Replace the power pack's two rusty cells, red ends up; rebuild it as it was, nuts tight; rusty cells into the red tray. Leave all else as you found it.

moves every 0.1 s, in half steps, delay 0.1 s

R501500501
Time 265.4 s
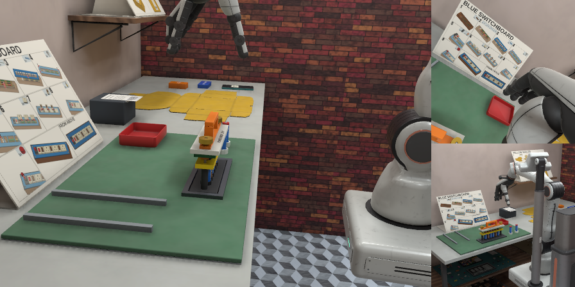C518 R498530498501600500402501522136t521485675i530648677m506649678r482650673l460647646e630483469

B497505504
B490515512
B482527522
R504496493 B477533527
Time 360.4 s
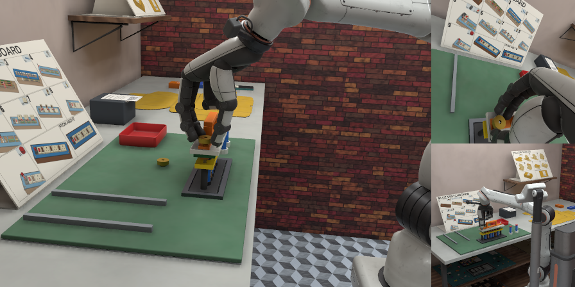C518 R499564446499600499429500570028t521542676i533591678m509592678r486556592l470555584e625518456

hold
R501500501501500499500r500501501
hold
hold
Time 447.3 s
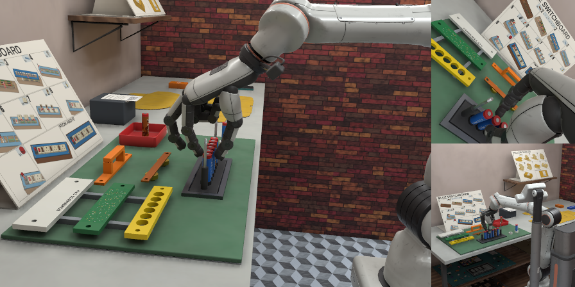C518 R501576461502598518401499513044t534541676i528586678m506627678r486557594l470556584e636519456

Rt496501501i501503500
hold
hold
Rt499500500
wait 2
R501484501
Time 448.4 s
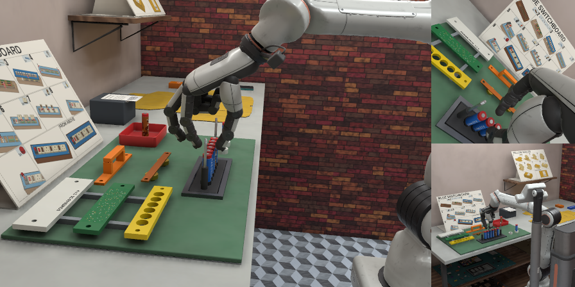C518 R501570462502598518401499513045t530542677i529589678m506627678r486557594l470556584e636519456

R510492572
R510500566
R508500548500500500500
R506500525
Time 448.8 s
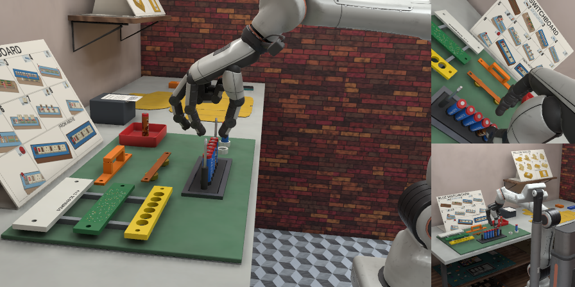C518 R503568475502599517401500513045t530542677i529589678m506627678r486557594l470556584e637519453

hold
hold
R501518499
R501536499
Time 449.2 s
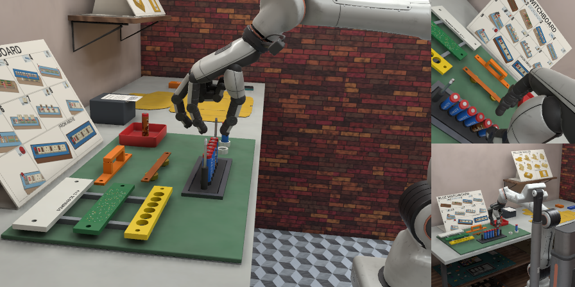C518 R503569477502599517401500513045t530542677i529589678m506627678r486557594l470556584e637519453

R501538499
R500526500
R500512500
R501504501
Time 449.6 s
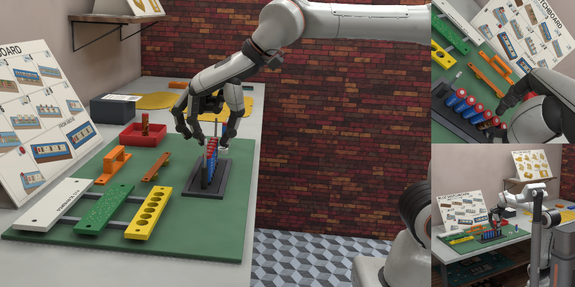C518 R503576477502599517401500513045t530542677i529589678m506627678r486557594l470556584e638519453

hold
hold
Rt500507500i501497500
R500498500
Ri500497500
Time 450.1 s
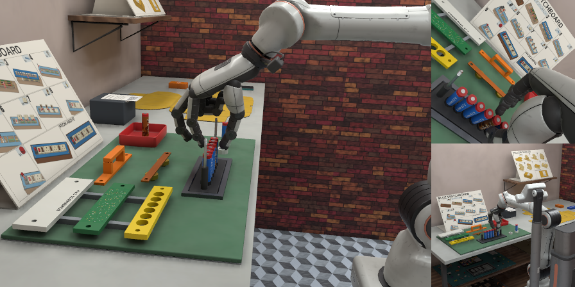C518 R503576477502599517401500513041t530545677i530588678m506627678r486557594l470556584e638519453

Ri500497500
Ri500497500
Rt499502499i500497500
Rt500502499i500497500
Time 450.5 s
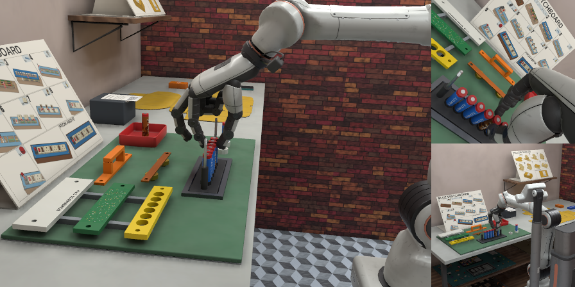C518 R503576477502599517401500513037t530548677i530585678m506627678r486557594l470556584e638519453

Rt501501499
Rt501503499i499495499
Rt502504498i499494498
Rt502506498i499494498
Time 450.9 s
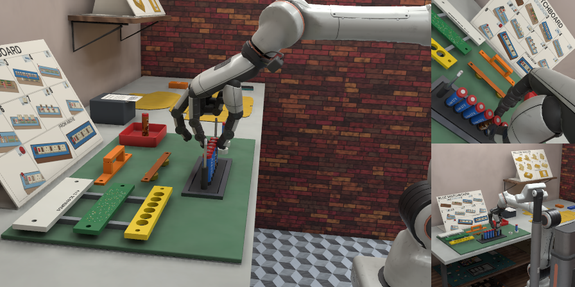C518 R503576477502599517401500513036t531547676i530583679m506627678r486557594l470556584e638519453

hold
R501496501
R501480501
R501460501
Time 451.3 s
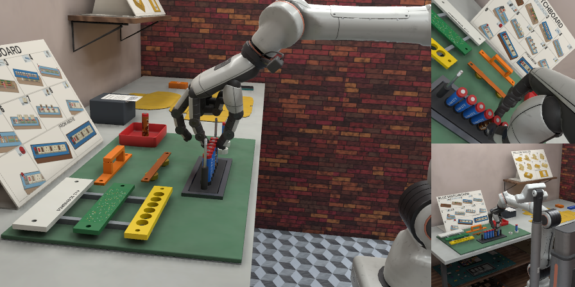C518 R503576477502598517401500513036t532548676i529583678m506627678r486557594l470556584e638519453

R500446500
R500440500
R500436500
R497440506
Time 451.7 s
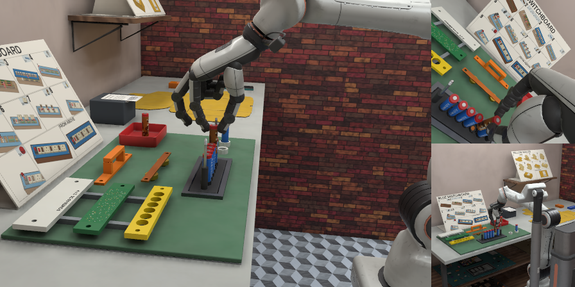C518 R503563477502599517401500513036t532548676i529583678m506627678r486557594l470556584e636519453

R482454521501500499500
R463472540
R445494558
R432512571
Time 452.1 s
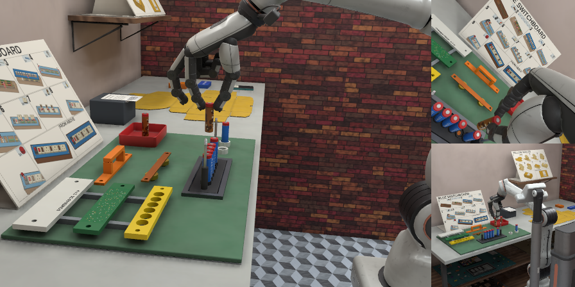C518 R496555485503598518401501513036t532548676i529583678m506627678r486557594l470556584e625518455

R428522575
R429524576
R428524578
R431524575
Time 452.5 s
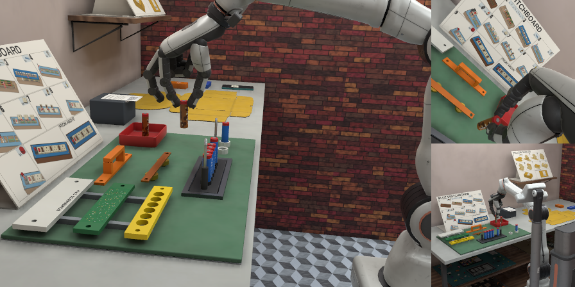C518 R482560499504598517401502513036t532548676i529583678m506627678r486557594l470556584e607519460

R431524575
R429522573
R431522572
R438520568
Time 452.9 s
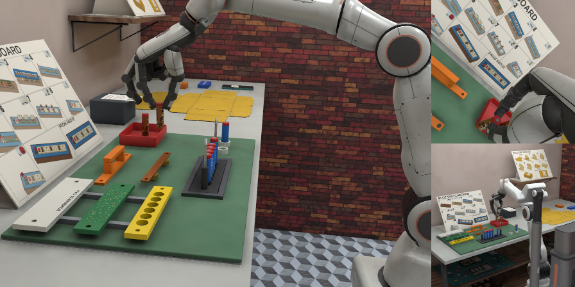C518 R466565516504598517401502513036t532548676i529583678m506627678r486557594l470556584e588525469

R452514551
R469508534
R484502516
hold
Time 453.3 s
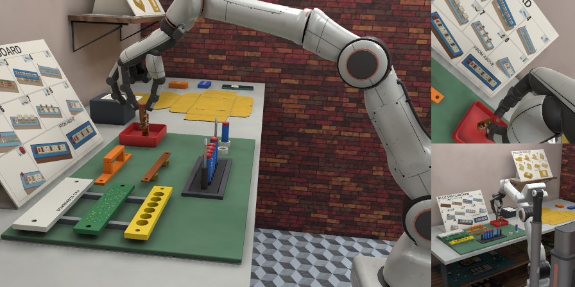C518 R457568526504598517401501513036t532548676i529583678m506627678r486557594l470556584e579531475

hold
hold
hold
hold
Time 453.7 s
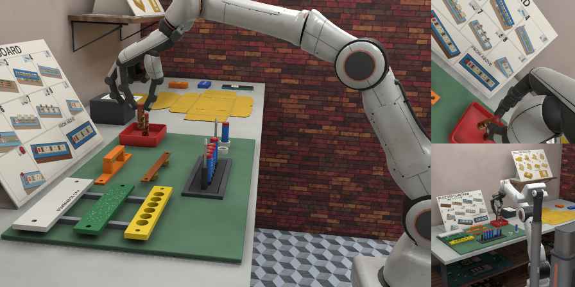C518 R456568526503598517401500513036t532548676i529583678m506627678r486557594l470556584e579531474

hold
hold
R503496500
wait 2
R501498499
R501506499
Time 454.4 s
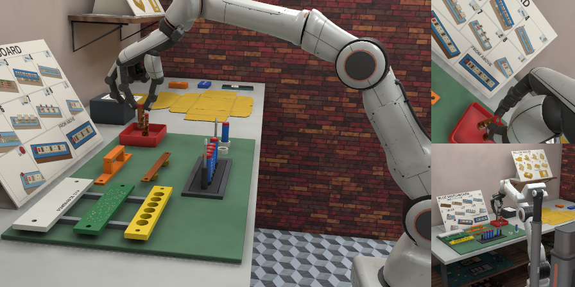C518 R457568526503598517401500513036t532548676i529583678m506627678r486557594l470556584e580531474

R501518499500500503500
R503526500
R503530500500500503500
R501530499
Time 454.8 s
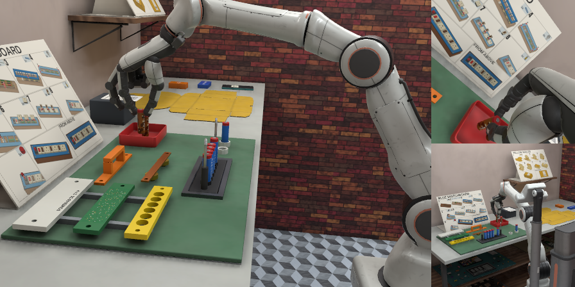C518 R456575526501598517401499513036t532548676i529583678m506627678r486557594l470556584e582529473

R503522500
R503512500
hold
hold
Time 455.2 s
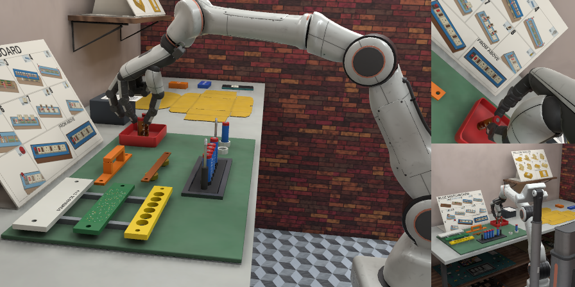C518 R457577526501598517401499513036t532548676i529583678m506627678r486557594l470556584e583529473

hold
Rt496492501i500503500
Rt495489502i499503500
Rt496488502i499503500
Rt499496501i500503500
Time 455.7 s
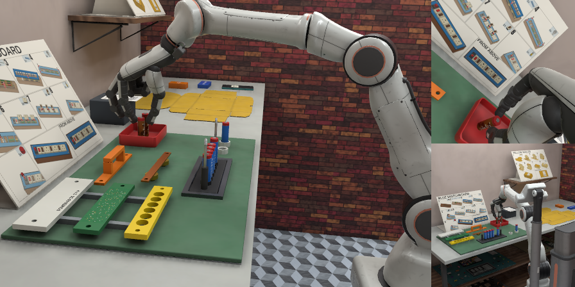C518 R457577526501598517401499513049t528537678i528586678m506627678r486557594l470556584e583529473

Rt501503500i501503500
Rt502505499i501503500
Rt501504499
hold
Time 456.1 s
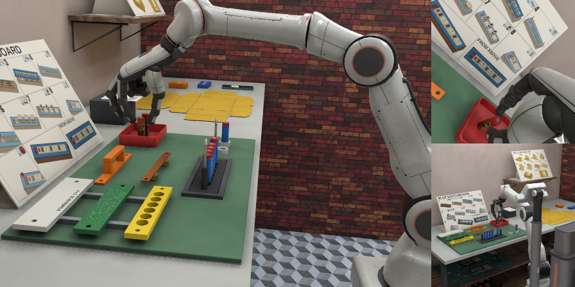C518 R457577526501598517401499513045t529541677i529589678m506627678r486557594l470556584e583529473

hold
R500484500
R503470500
R508462500
R517462500
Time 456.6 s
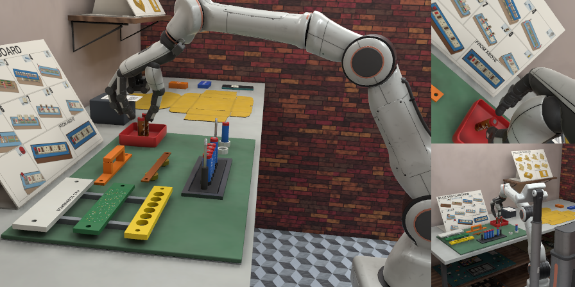C518 R457572526501598517401499513045t529542677i529589678m506627678r486557594l470556584e583529473

R544468499
R571476500
R588486500
R593498500
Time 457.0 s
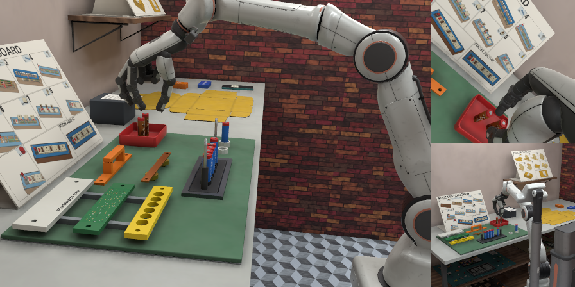C518 R468567526500598518401498513045t529542677i529589678m506627678r486557594l470556584e594523469

R600504499500500497500
R600504499499500496500
R599506500
R595508502
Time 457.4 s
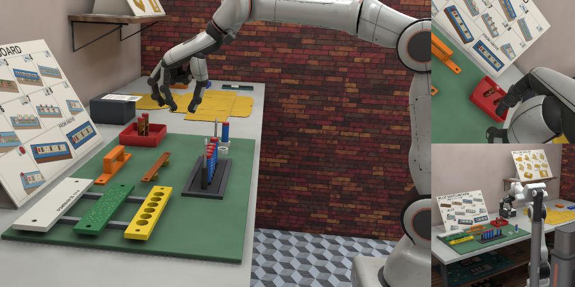C518 R489569526501598517401498513045t529542677i529589678m506627678r486557594l470556584e612518461

R591508500
R583506499
R565504500499502496500
R542502500
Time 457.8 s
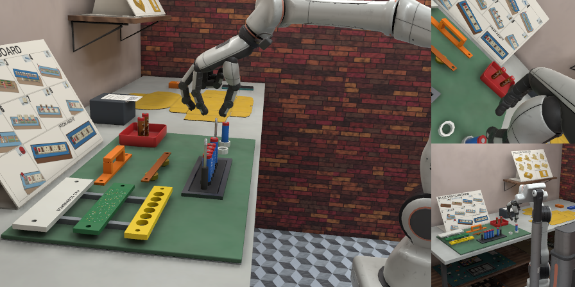C518 R509570525501599517401498514045t529542677i529589678m506627678r486557594l470556584e625518453

R520502500
hold
hold
R500498500
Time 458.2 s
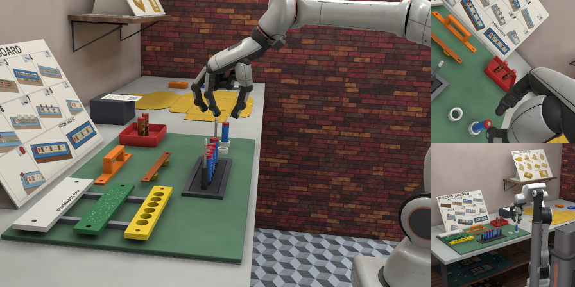C518 R512571525502599517401500514045t529542677i529589678m506627678r486557594l470556584e626518452

R501500499
R503516500501498499500
R504532499
R503534500
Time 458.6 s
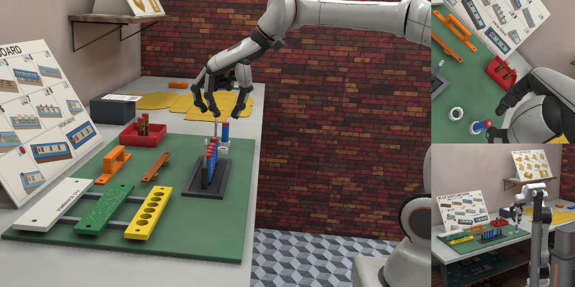C518 R512574525503598517401501513045t529542677i529589678m506627678r486557594l470556584e626518452

R501526499
R501514499
hold
hold
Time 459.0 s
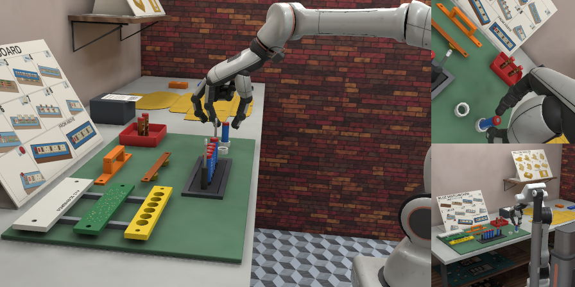C518 R512578525503598517401501513045t529542677i529589678m506627678r486557594l470556584e626518452

Rt500507500i501497500
hold
Ri500497500
Rt500501500i500497500
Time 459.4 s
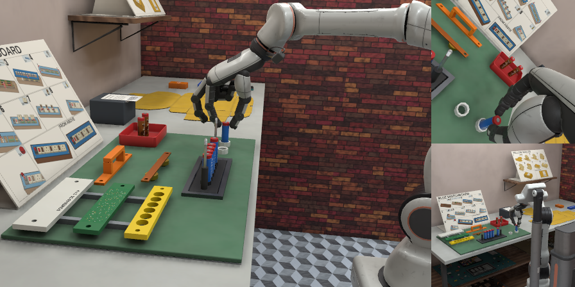C518 R512578525503598517401501513037t529548677i530587678m506627678r486557594l470556584e626518452

Ri500497500
Rt500501499i500497500
Rt501501499i499497500
Ri499496499
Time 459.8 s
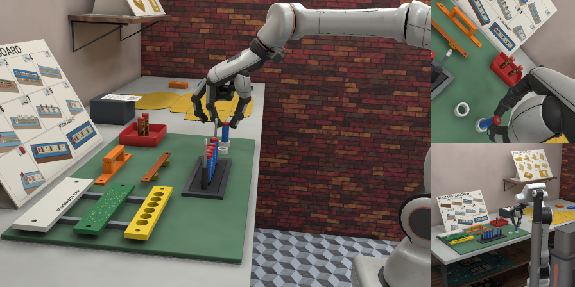C518 R512578525503598517401501513037t529547677i530585679m506627678r486557594l470556584e626518452

Rt502504499i499495499
Rt502506498i500494498
Rt502508498
hold
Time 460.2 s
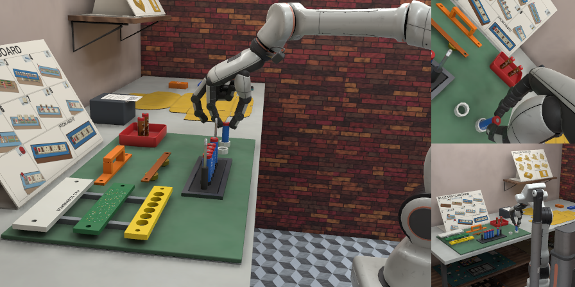C518 R512578525503598517401501513036t532548676i530583678m506627678r486557594l470556584e626518452

hold
hold
R501484501t496500500i500498499
R500466500t496501501i500497499
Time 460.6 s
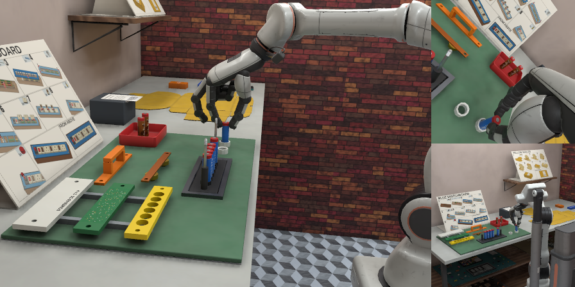C518 R512577525503598517401501513036t531548676i530584678m506627678r486557594l470556584e626518452

R500444497t497502500
R499428493t501505499i500495498
R499416484t502507498i500494498
R496410473
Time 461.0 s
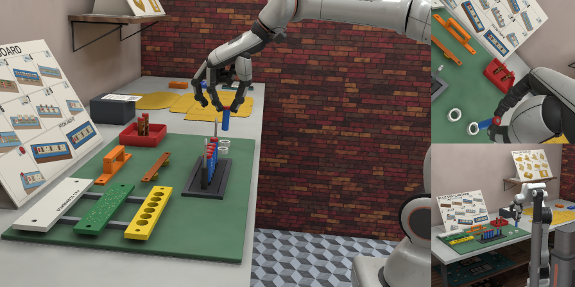C518 R512560523503598517401500513036t530548677i530583678m506627678r486557594l470556584e625518453

R494420460
R492436449
R489452435
R486466421
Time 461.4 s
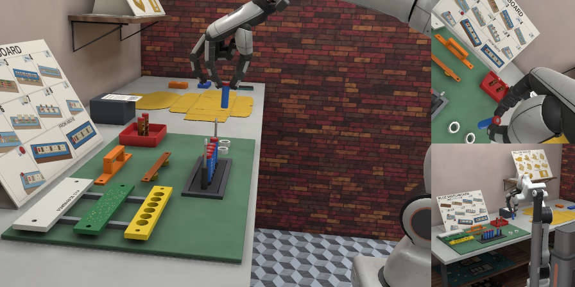C518 R510548513503598518401500513036t530548677i530583678m506627678r486557594l470556584e626518453

R486484409
R485496402
R482508400
R483518401497500500500
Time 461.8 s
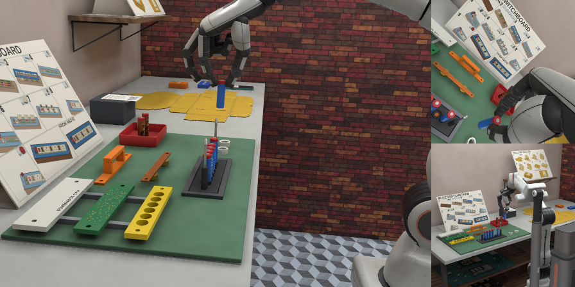C518 R506546491503598518401501514036t530548677i530583678m506627678r486557594l470556584e631518453

R487534419
R490544439
R494546466
R497540483
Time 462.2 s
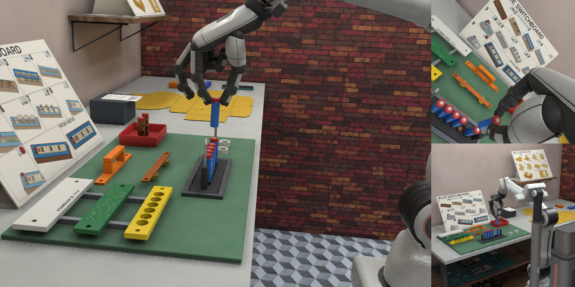C518 R503556477503598518401501514036t530548677i530583678m506627678r486557594l470556584e634518454

R499522496
hold
hold
hold
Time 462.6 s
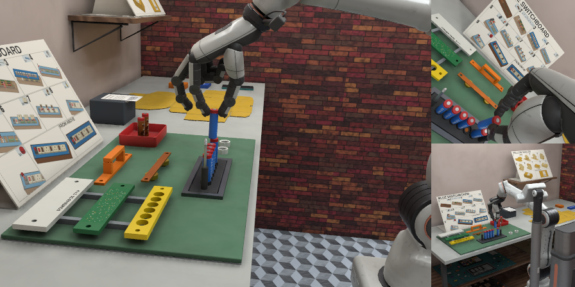C518 R503558477503598517401501514036t530548677i530583678m506627678r486557594l470556584e634519454

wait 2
R501500501
hold
R500500503
hold
R501498501
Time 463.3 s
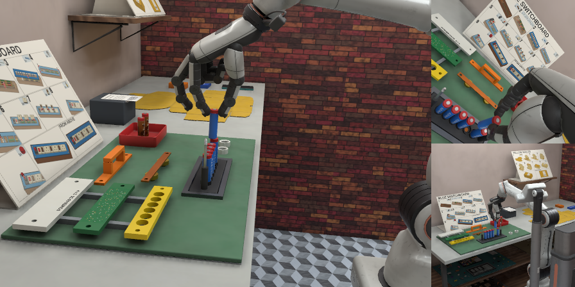C518 R503558477503598517401501513036t530548677i530583678m506627678r486557594l470556584e634519454

hold
R501508499
R499528499499500499500
R499548499500500497500
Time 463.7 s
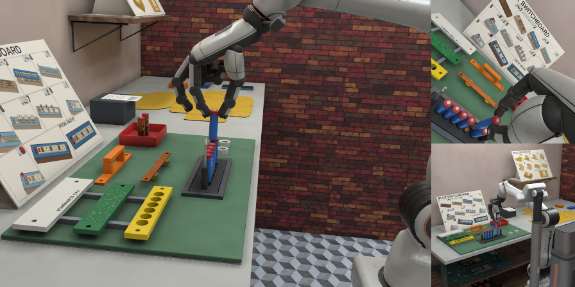C518 R503561477503599517401501513036t530548677i530583678m506627678r486557594l470556584e635519454

R500562500500500497500
R500556500499500499500
R501544501
R501528501
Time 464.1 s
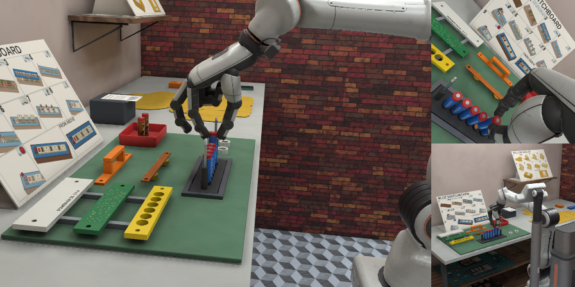C518 R503573477505599516401503513036t530548677i530583678m506627678r486557594l470556584e635519453

R501520501500500500500
R500514500
R500506500
hold
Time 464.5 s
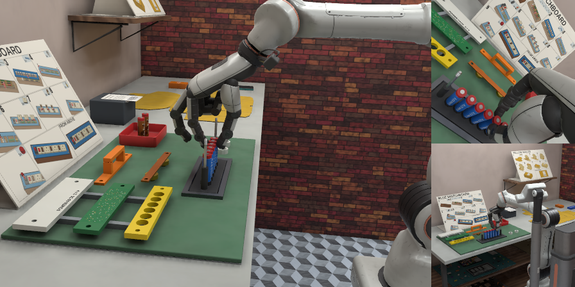C518 R503576477505599516401503513036t530548677i530583678m506627678r486557594l470556584e635519453

hold
Rt503493500i500503500
Rt506494499
Rt506494499i499503500
